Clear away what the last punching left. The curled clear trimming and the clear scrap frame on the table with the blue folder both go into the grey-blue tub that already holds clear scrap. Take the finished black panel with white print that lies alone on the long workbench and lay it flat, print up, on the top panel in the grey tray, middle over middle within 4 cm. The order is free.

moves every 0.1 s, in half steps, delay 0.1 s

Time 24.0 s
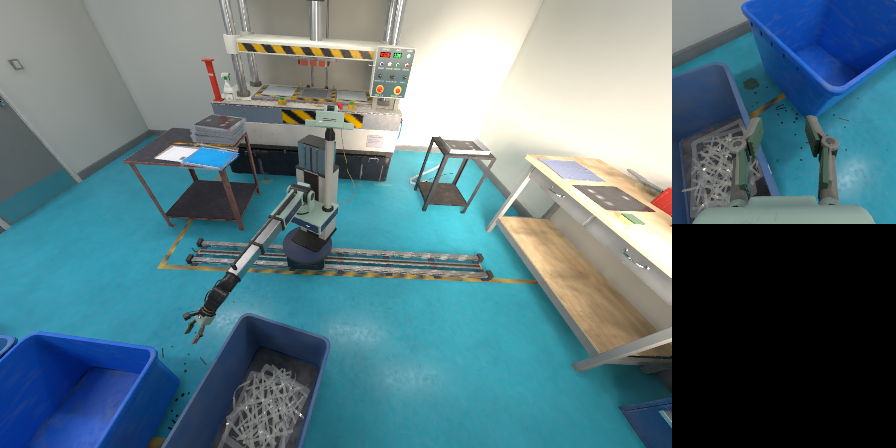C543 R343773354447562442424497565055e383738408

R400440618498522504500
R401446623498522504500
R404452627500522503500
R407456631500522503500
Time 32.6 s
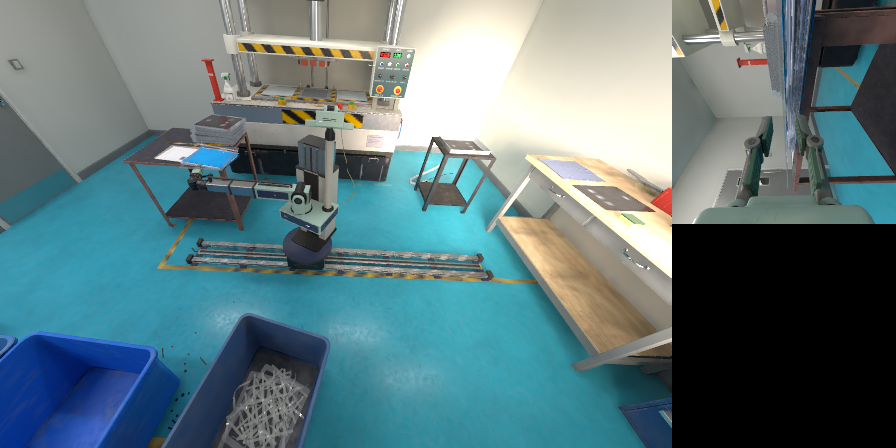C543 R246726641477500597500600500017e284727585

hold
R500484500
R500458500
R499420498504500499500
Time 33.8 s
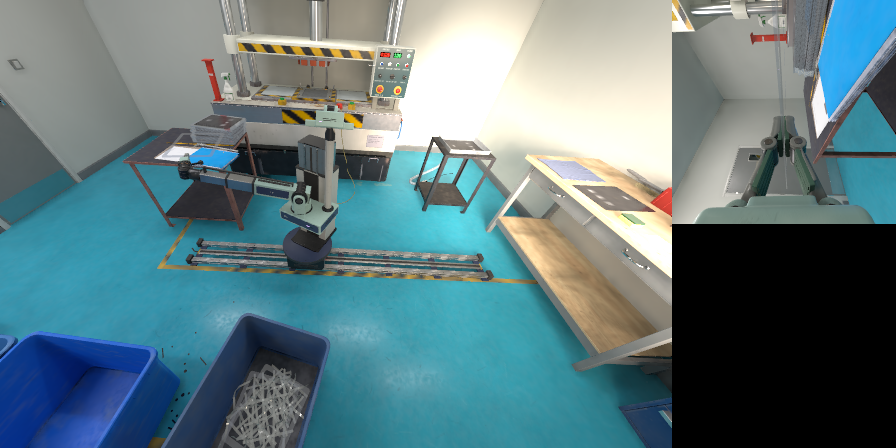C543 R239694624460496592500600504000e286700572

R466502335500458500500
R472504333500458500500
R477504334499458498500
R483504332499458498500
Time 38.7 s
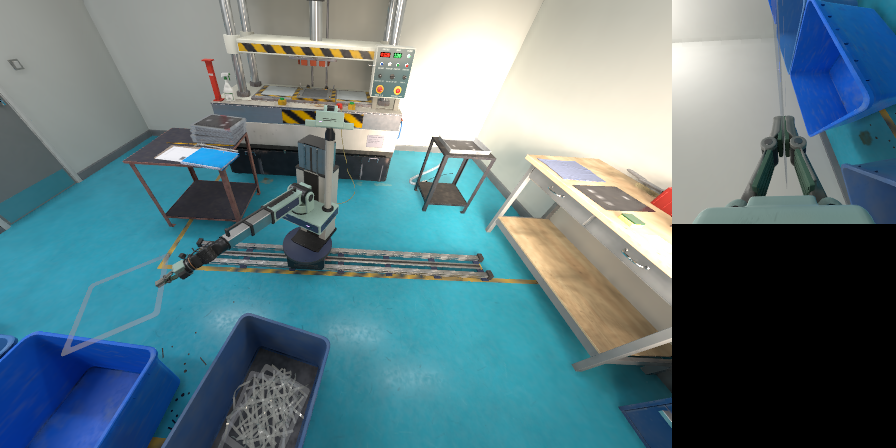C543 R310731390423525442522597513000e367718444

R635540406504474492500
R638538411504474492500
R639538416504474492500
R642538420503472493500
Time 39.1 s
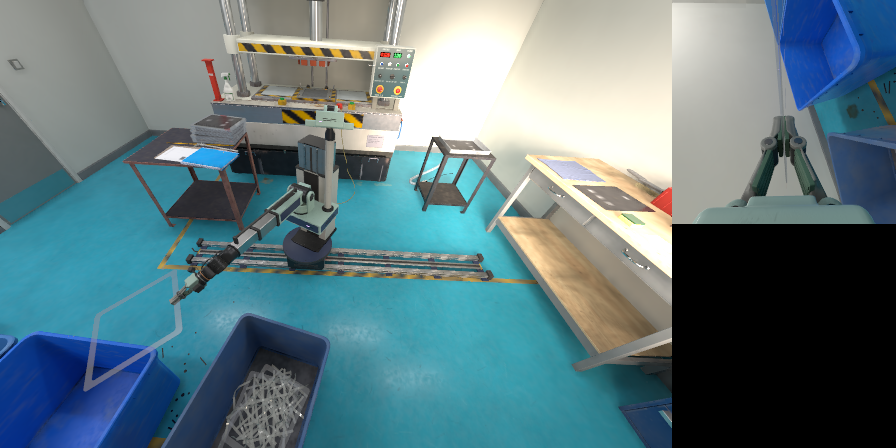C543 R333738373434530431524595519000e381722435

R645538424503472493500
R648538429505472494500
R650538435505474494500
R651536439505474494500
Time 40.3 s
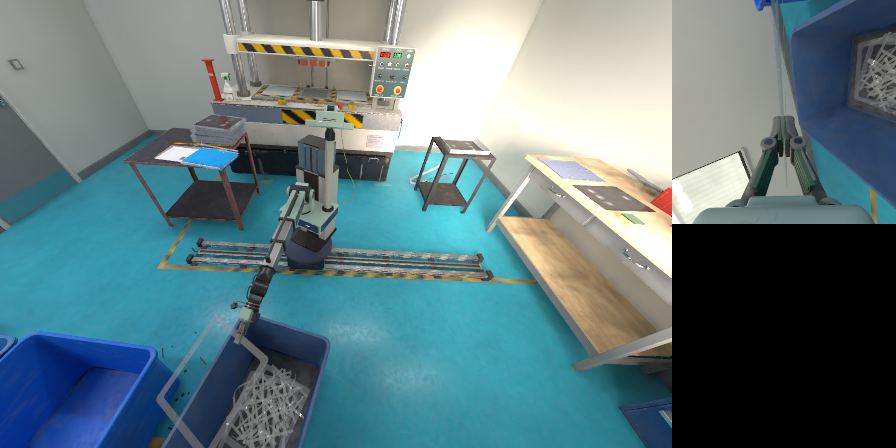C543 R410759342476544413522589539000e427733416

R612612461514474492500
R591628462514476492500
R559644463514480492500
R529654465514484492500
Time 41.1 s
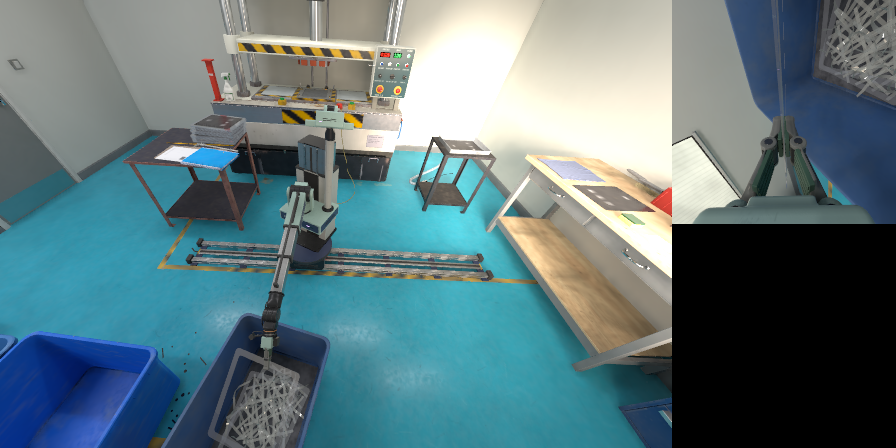C543 R433804329500558419518580557000e434765399

R470654465514494495500
R473648465514494495500
R477628472
R484610477506496498500
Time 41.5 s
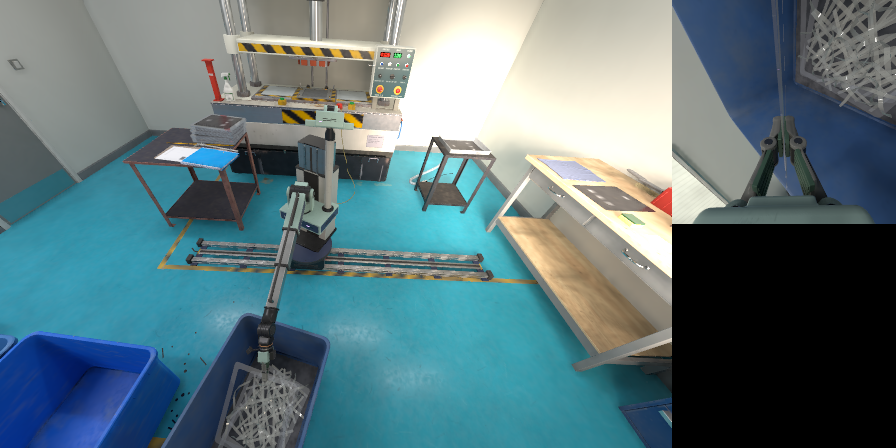C543 R427830323505565424518574564000e427786390

R490594485504498499500
R493586487
R496576491
R497564492
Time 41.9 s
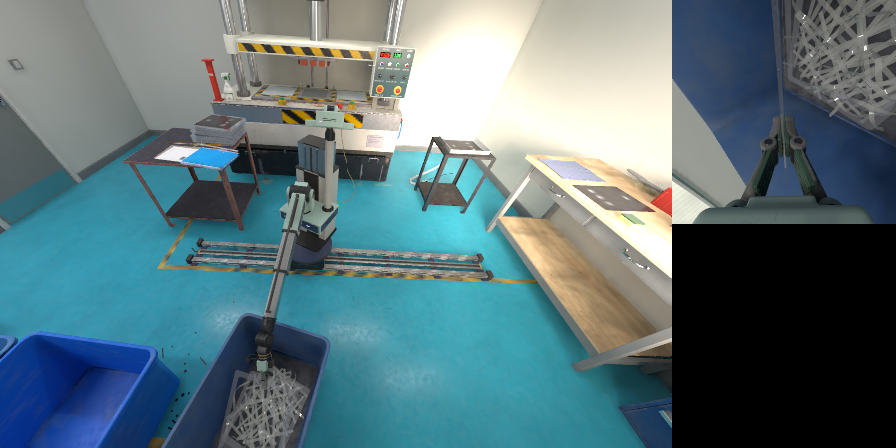C543 R425848319507567426518572567000e424801384

R498540494
hold
hold
R500500500
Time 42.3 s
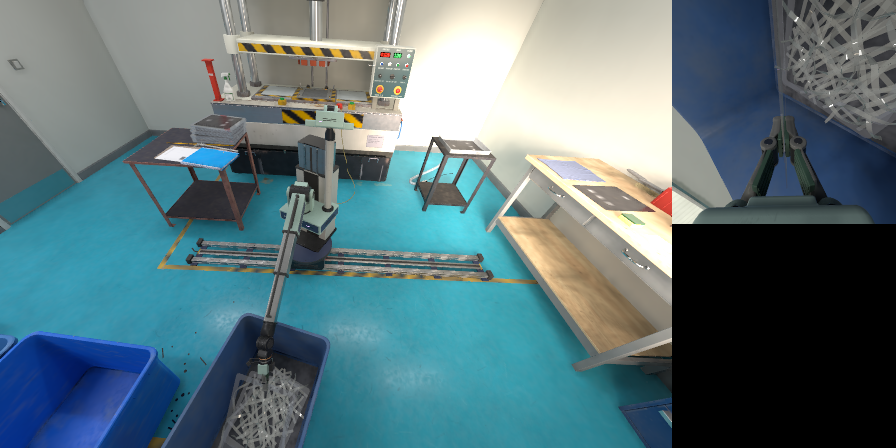C543 R425856318507567426518572567000e424809383

hold
hold
hold
R500500500500500500540
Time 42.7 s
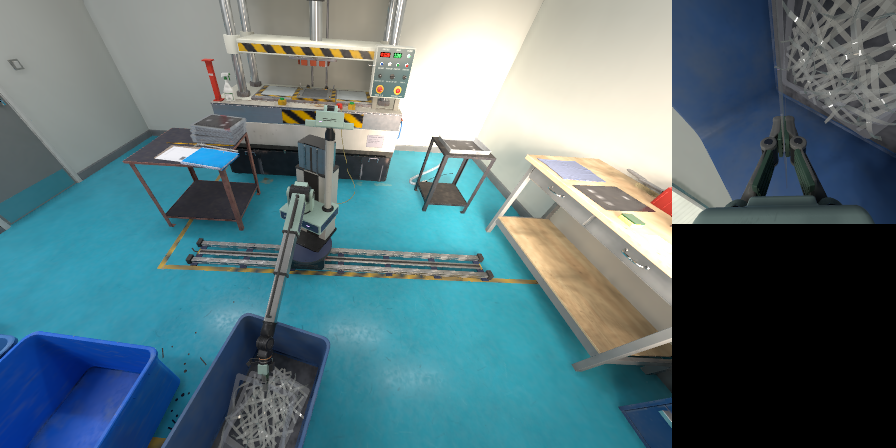C543 R425857318507567426518572567000e424809383

R500500500500500500540
R500500500500500500540
R500500500500500500540
R500500500500500500520
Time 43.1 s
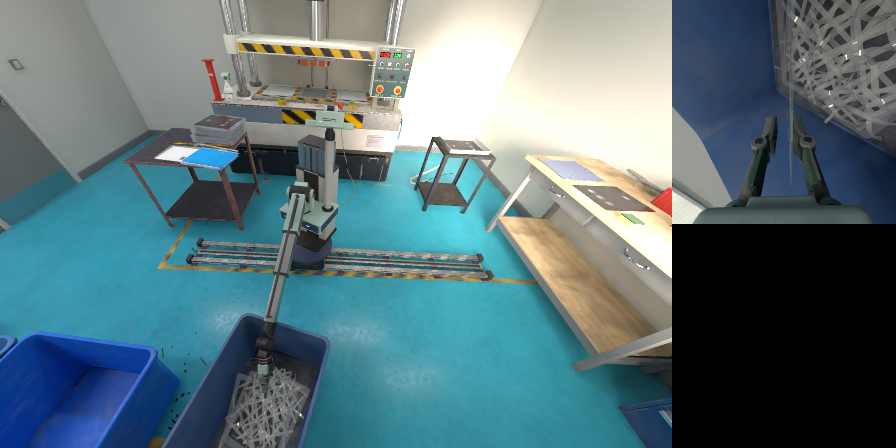C543 R425857318507567427518572567030e424809383

hold
R498488511
R496470532
R491444553498500501500
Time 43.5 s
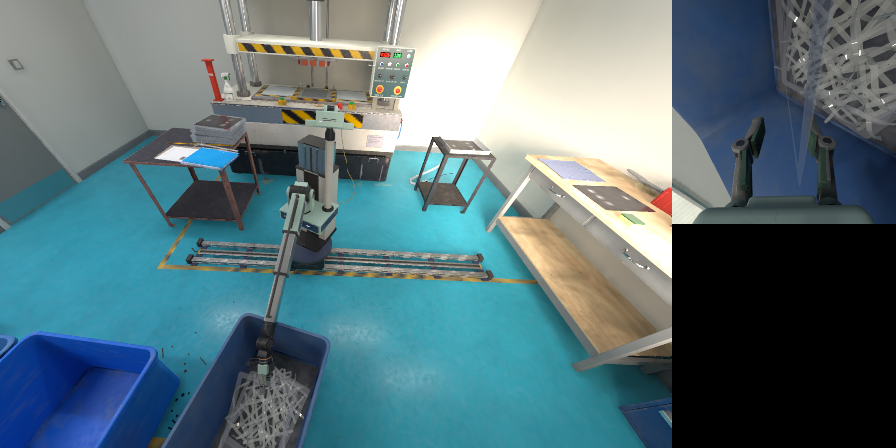C543 R425856318507567427518572567050e424808383

R484422568498498504500
R474400570498494511500
R460382568498490518500
R448366564497486527500
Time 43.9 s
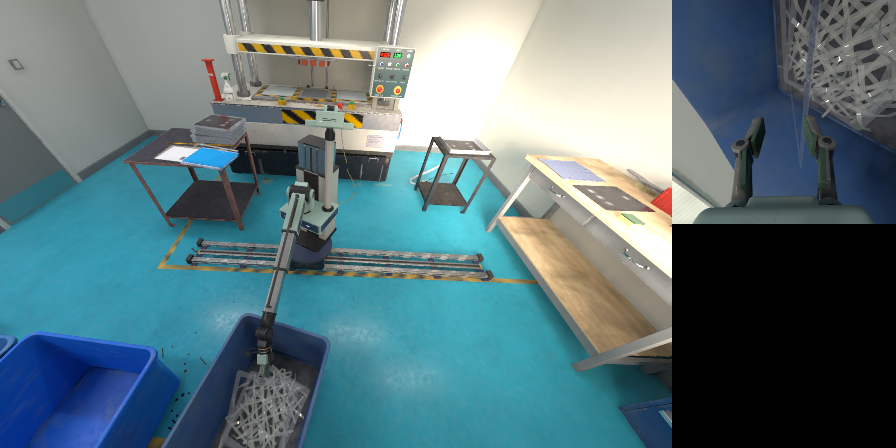C543 R422845328506567426515573567050e422798394

R439360563499484533500
R435358561498482536500
R432358563498482538500
R430362567498484538500
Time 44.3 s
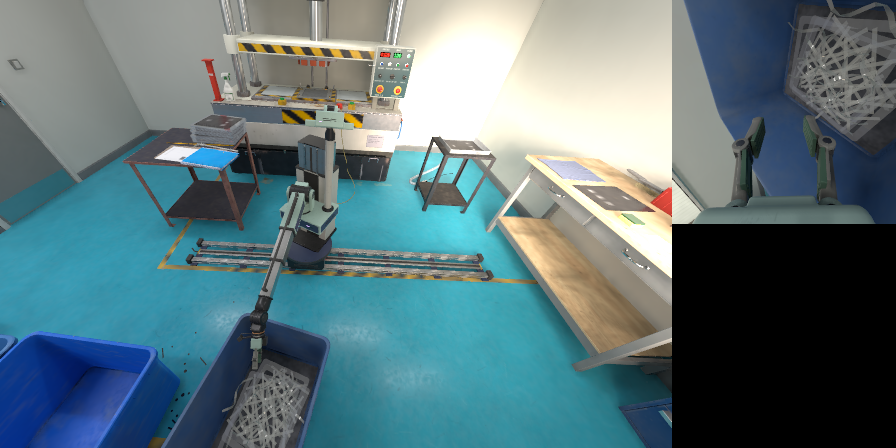C543 R413821339501567426496574567050e417776405

R426364572501486539500
R419370575502490538500
R413374574501492536500
R406380575502494533500
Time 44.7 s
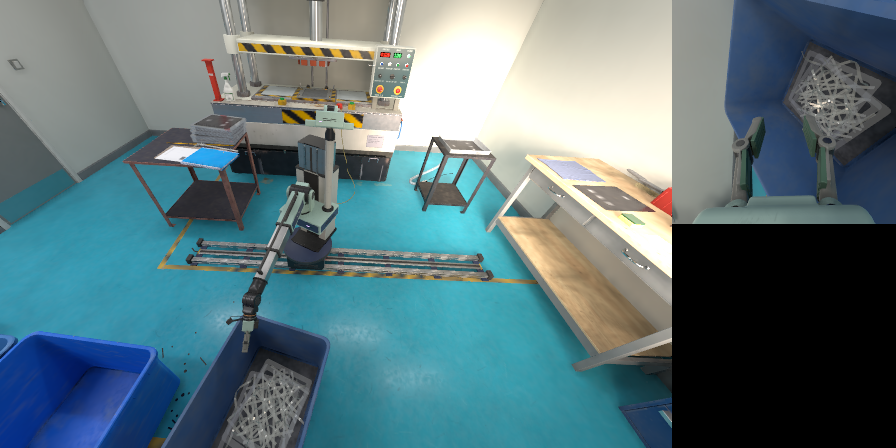C543 R399795353491566426471570566050e408751421

R400386577503496532500
R394392578505500531500
R389396579505502528500
R385400580504504527500
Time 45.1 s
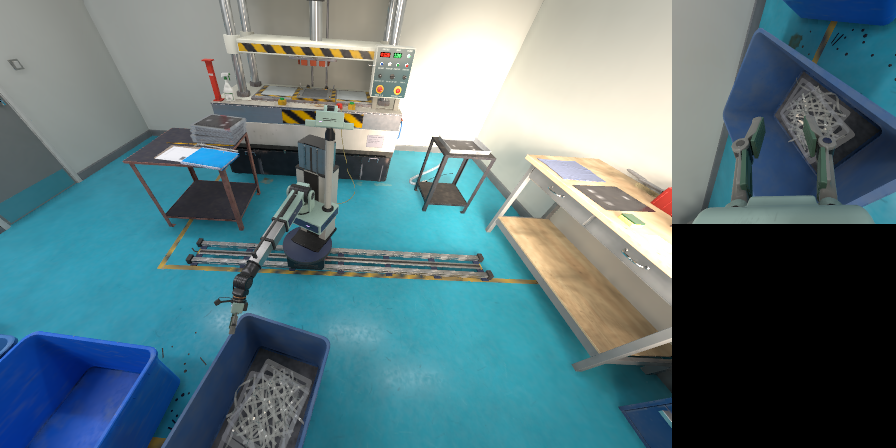C543 R382775366481565427457562566050e399735433

R382404579505506524500
R379410582506508523500
R377414583505510521500
R376418584507512520500
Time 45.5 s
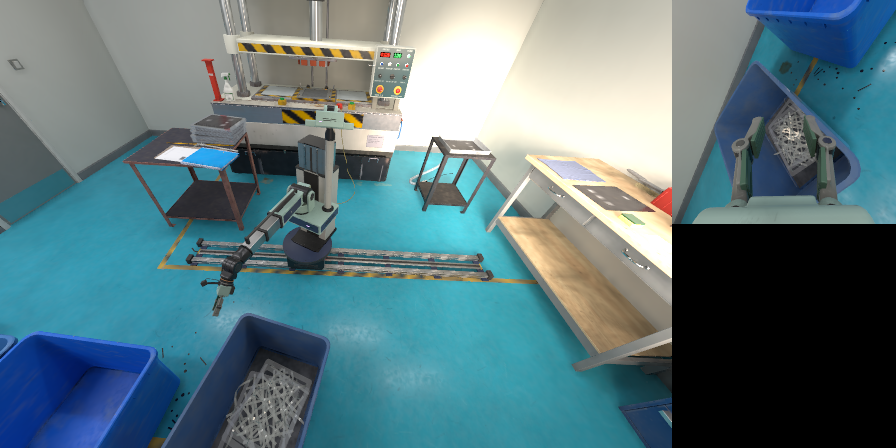C543 R364761379471564429452554569050e390725442

R376420588506514518500
R378420590507514517500
R381420595506514515500
R385422600509516516500
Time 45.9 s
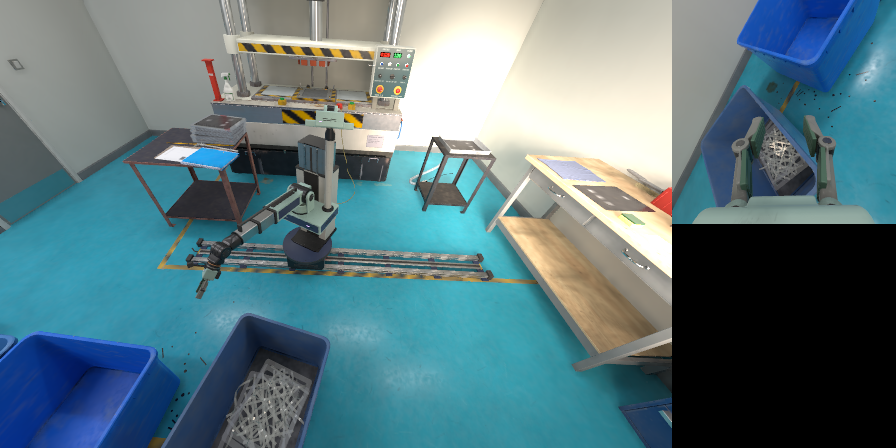C543 R341745396458563435452545575050e375711456

R389424606509516516500
R394424610509516516500
R398424615509516516500
R401424620509516513500
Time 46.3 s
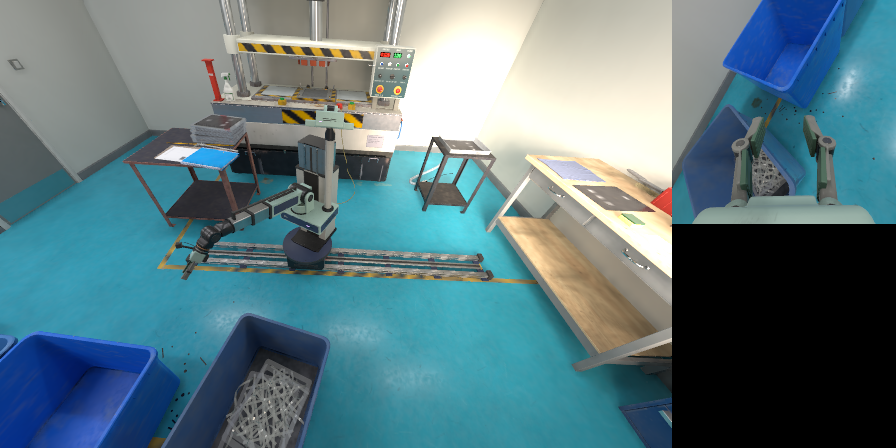C543 R324734412448562441455538580050e368703465

R406426624510516515500
R412426627510518515500
R417426631510518515500
R423426636511518512500
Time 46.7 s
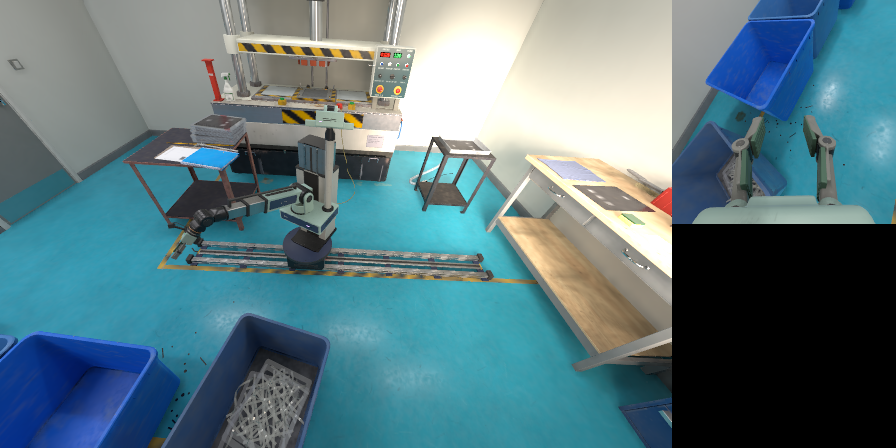C543 R308721432438561450459530586050e359693479

R428428640513518511500
R435428643513520511500
R440430643514520512500
R447432646514520512500
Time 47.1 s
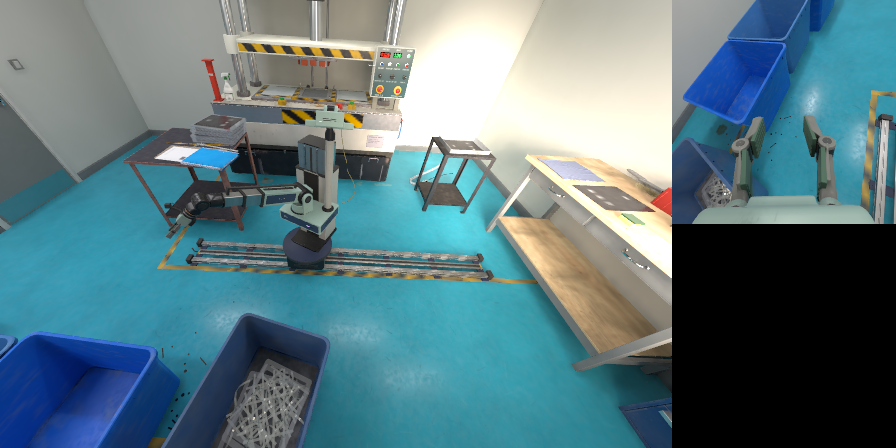C543 R296708456430560461467522592050e353683494

R452432650513520511500
R459432652514520510500
R466432655514522510500
R473434652513522508500
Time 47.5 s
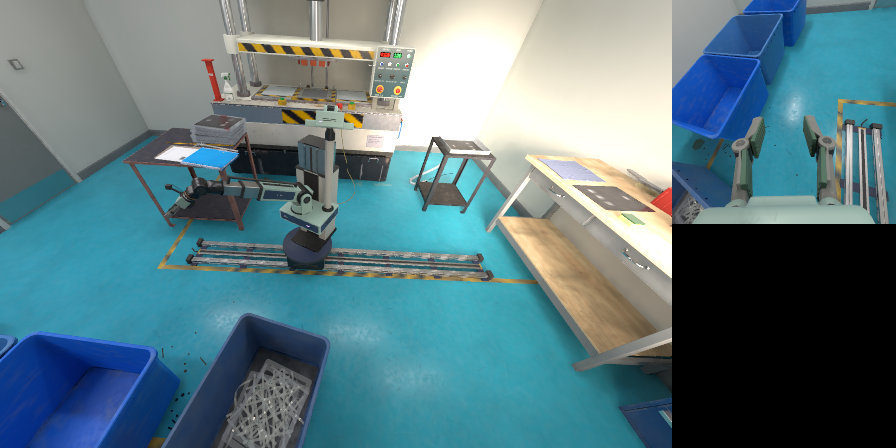C543 R287697482423558474477513596050e350674509

R482438646513520508500
R488448627512518506500
R493460601511514505500
R496474567507510503500
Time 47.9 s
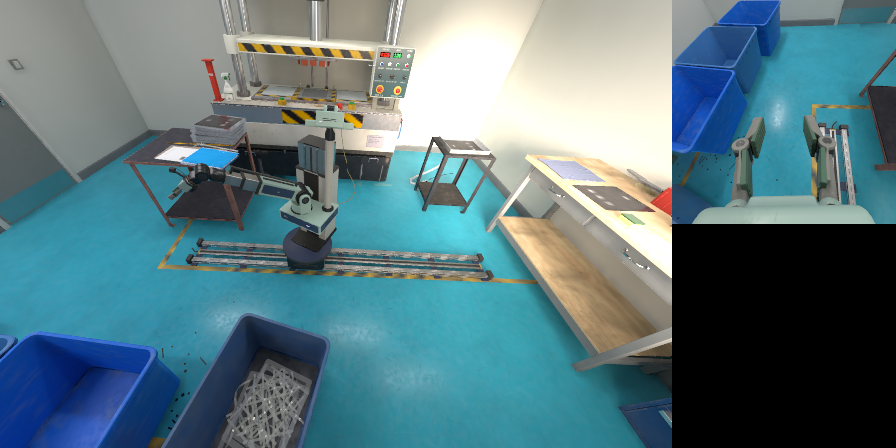C543 R284686507418556487487505599050e350667524

R500486534504506502500
hold
hold
hold
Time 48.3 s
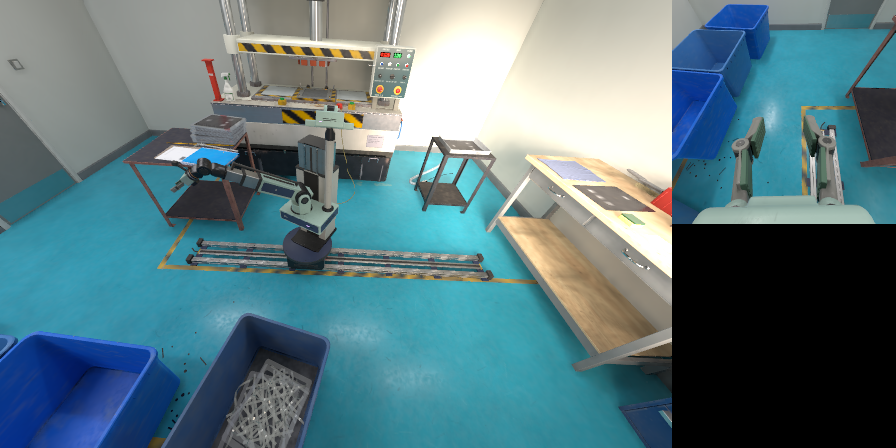C543 R283683515417555492492501600050e350664529

hold
hold
R499500498
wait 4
B500500498
B500501495
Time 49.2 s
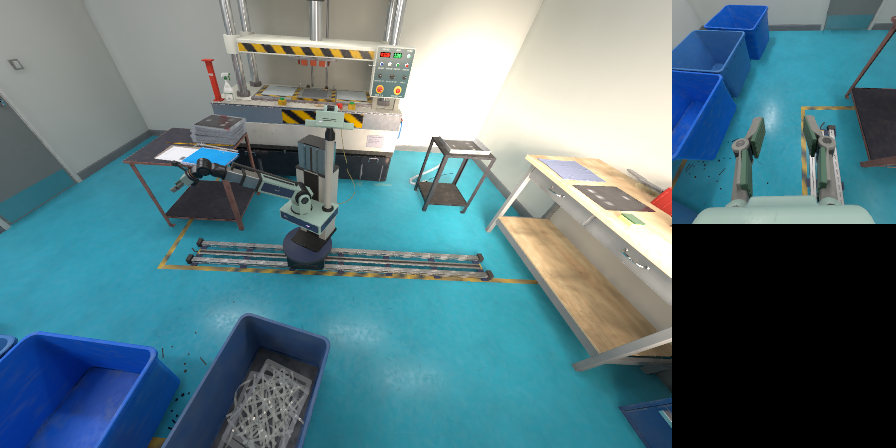C543 R283683515417555493492501600050e350664529

B499502491
B498502488
B498503484
B498505481
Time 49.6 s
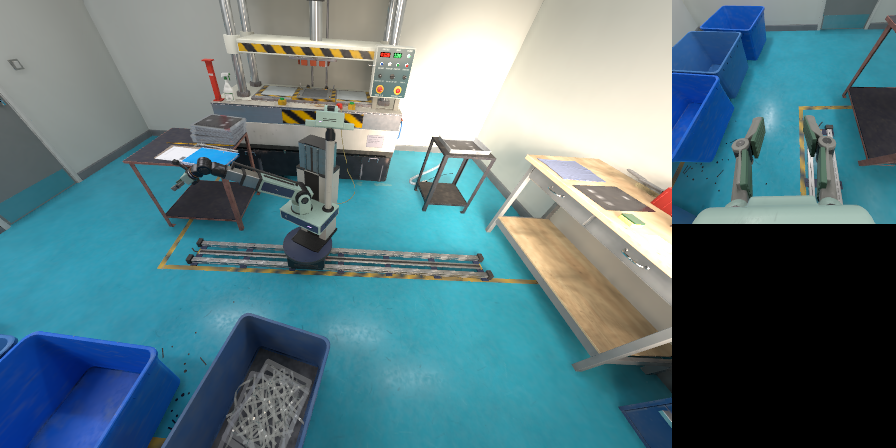C543 R282683520416555495495501600050e349664533

B497506477
B496507474
B495508471
B494509467
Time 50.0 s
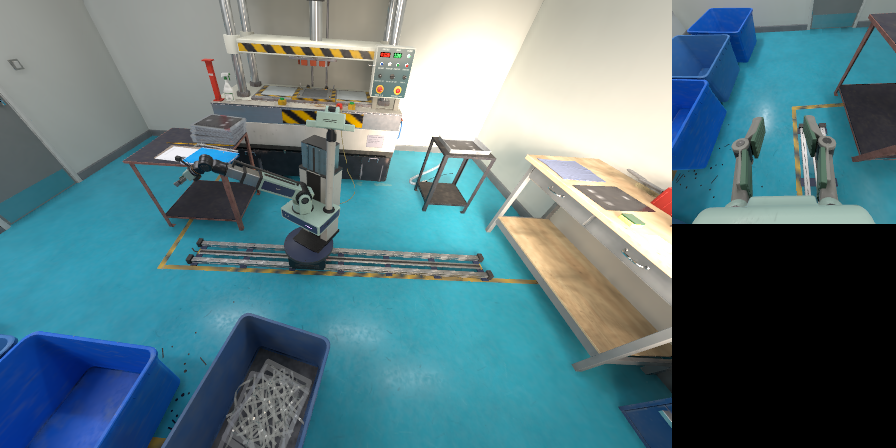C543 R281683531416555500501501600050e349664538

B493511464
B492512461
B490514458
B488516454
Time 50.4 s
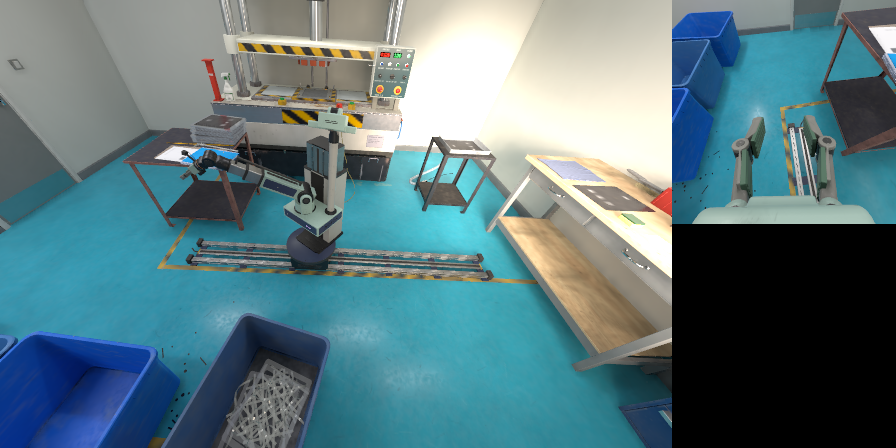C543 R282682550417555509512501599050e350664550

B485517452
B482519449
B480521446
B477522444
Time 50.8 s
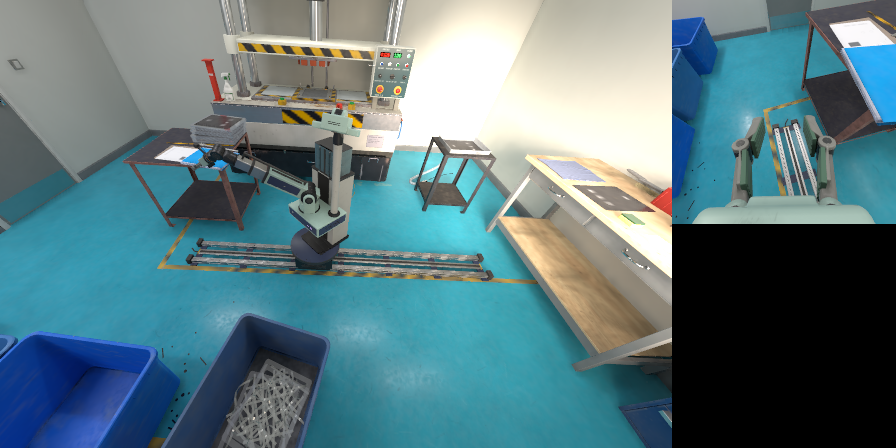C543 R288683576419555521526501597050e355664567

B473523442
B469524439
B466525436
B462525434
